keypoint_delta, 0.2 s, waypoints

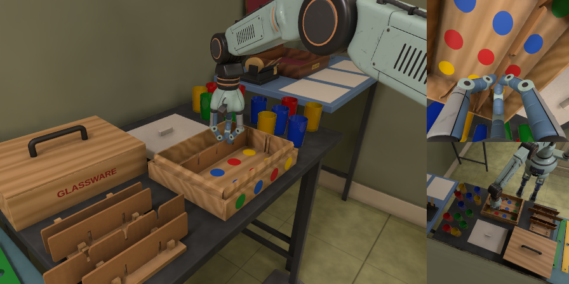R 48 414 820, 2 100 -2, -76 3 65, 0, tips 0 -10 146, 5 4 146, -5 4 145. Base. Camera 482, 1 46 89, 100 -3 0

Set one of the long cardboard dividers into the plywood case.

R500500500500500500500500500t500499500i501500500m499500500
